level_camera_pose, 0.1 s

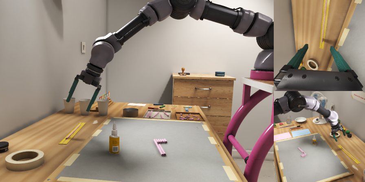R -236 199 998, -41 91 -2, 91 41 -5, 80. Camera 328, 0 14 99, 100 -2 0
R441550500459591498591541495080

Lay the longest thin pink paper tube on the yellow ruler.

done
